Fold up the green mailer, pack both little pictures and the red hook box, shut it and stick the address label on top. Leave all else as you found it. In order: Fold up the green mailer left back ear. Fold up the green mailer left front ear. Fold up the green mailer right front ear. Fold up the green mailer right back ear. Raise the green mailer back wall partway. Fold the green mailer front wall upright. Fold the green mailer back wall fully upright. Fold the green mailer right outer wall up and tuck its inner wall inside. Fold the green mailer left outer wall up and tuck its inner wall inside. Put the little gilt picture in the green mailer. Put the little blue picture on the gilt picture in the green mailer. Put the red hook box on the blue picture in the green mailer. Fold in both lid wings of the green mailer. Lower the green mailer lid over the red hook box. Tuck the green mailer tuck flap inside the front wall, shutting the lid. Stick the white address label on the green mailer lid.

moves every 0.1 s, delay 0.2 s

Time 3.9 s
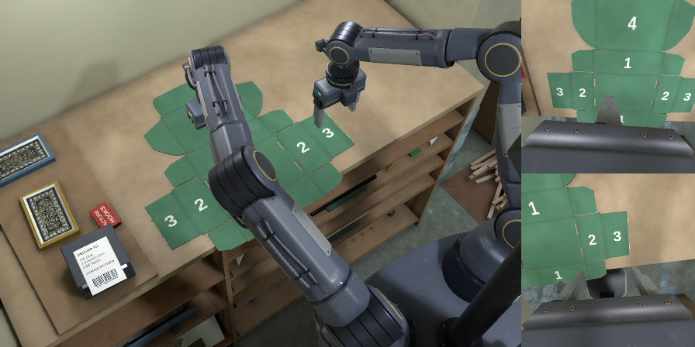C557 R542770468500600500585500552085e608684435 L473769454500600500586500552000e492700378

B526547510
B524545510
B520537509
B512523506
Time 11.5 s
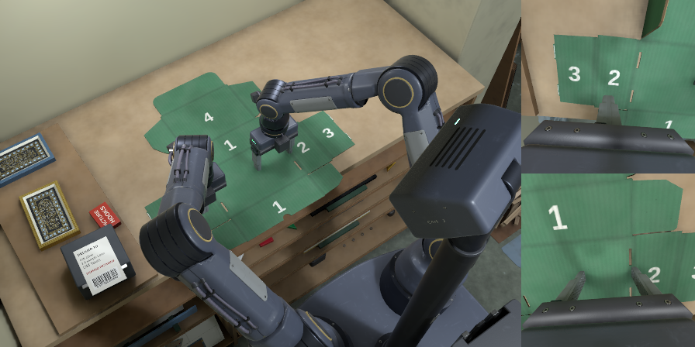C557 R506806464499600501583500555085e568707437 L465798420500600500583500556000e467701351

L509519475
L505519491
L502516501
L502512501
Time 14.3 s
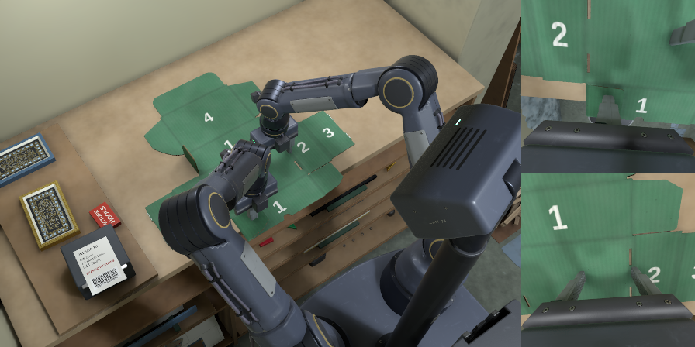C557 R506806464499600501583500556085e568707437 L492804423500600499583500556000e473701362

L464496520500500500540
L461498517501500501540
L468502511501500501540
L480504504500500500540
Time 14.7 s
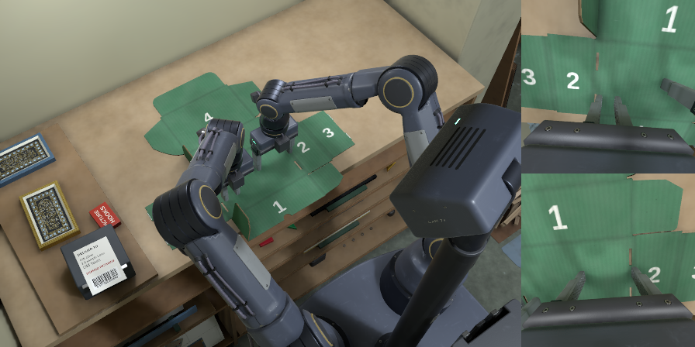C557 R506806464499600501583500556085e568707437 L478802436500600499583500556029e469707368

L491507501500500500540
L498507500501500500538
L501508500
L500508500e496505503
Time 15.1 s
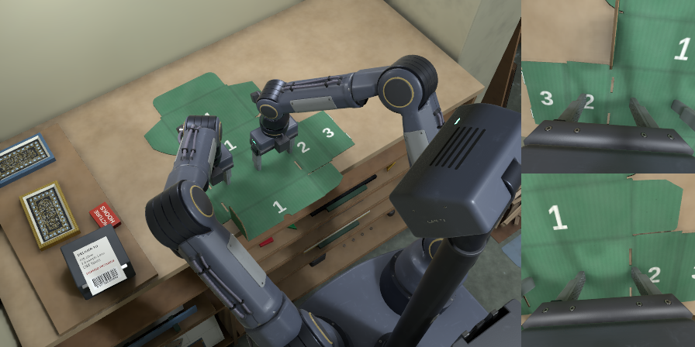C557 R506806464499600501583500556085e568707437 L468805439500600500583500556094e466710369

L501509499e496505503
L502512497500500500500e497505503
hold
hold
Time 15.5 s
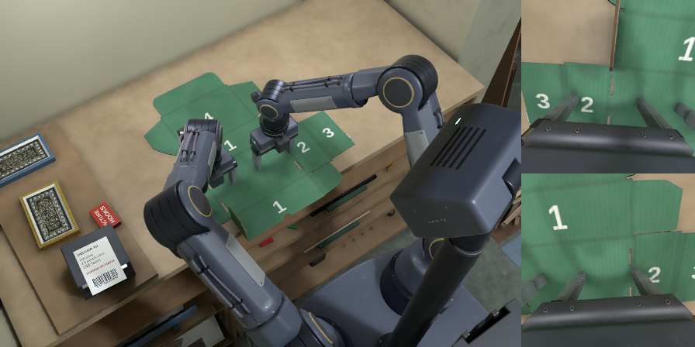C557 R506806464499600501583500556085e568707437 L468806439500600500583500556110e465711370

hold
R501501498499500499460 L502512497
R504491499499500499460
R522485498499500500460
R542483496
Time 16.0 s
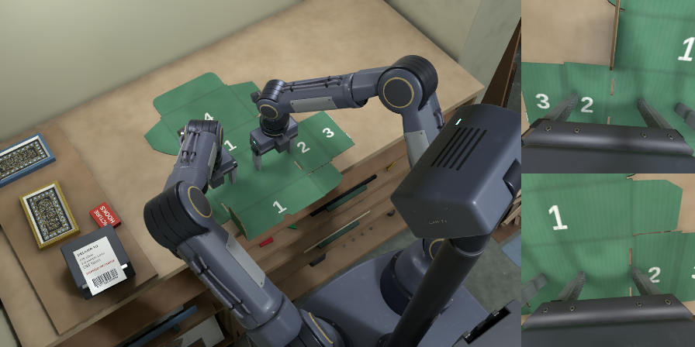C557 R506806464500600501583500556085e568707437 L468806439500600501583500556110e465711369

R553486495500500500460
R554488495500500500460
R554489495500500500460
R553491494500500500460
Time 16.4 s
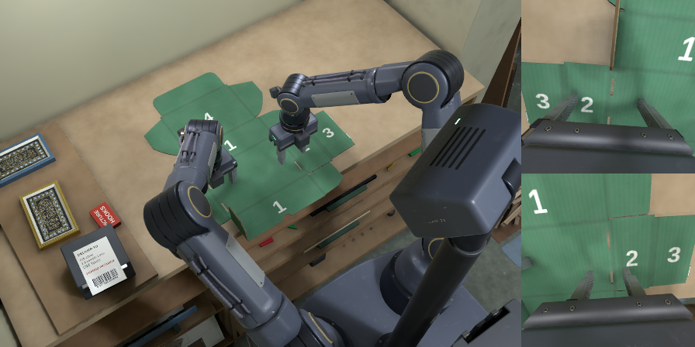C557 R521800462500600500583500556046e581700434 L468806439500600501583500556110e465711369

R549501491500500499469
R542513488
R524519491
R508519496
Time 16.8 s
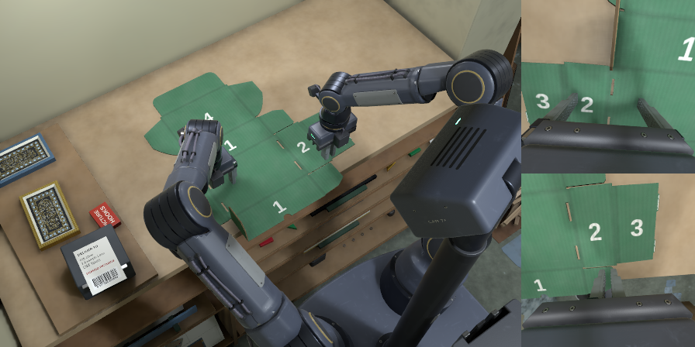C557 R545799459500600500583500556000e599693426 L468806439500600501583500556110e465711369

R500516499
R498512499
R496506497
R494501495
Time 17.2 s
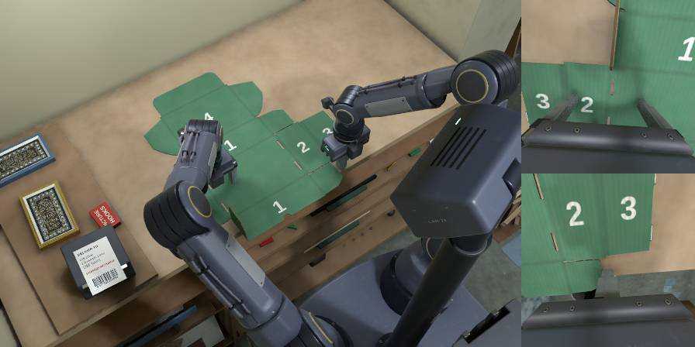C557 R549806457500600500583500556000e598694428 L468806439500600501583500556110e465711369

R494499495
R495497496
R494492496
R493486496
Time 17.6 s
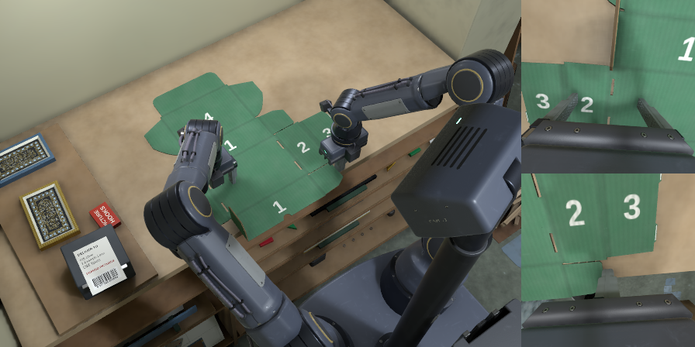C557 R548807457501600500583499555000e597694429 L468806439500600501583500556110e465711369

R490480494
R487477492
R483477489
R479479487
